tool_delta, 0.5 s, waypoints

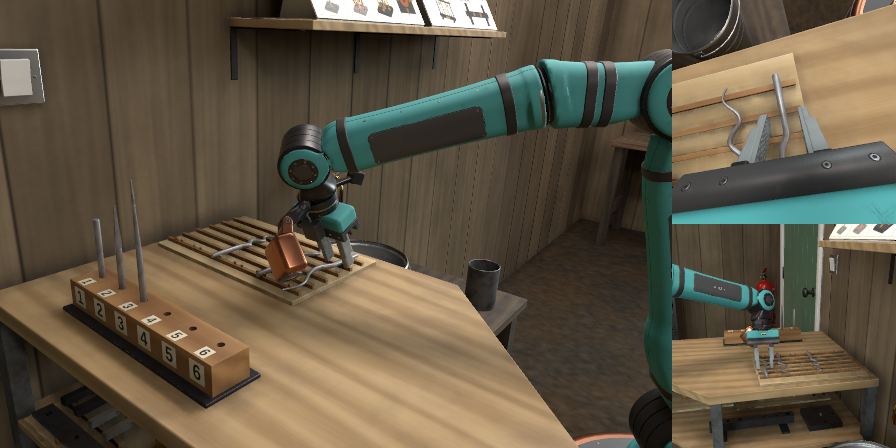R 19 396 951, 27 90 33, 77 0 -64, 36. Base. Camera 1282, 1 33 94, 100 -4 0

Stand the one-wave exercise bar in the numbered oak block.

R497500507500500500500 B501499501
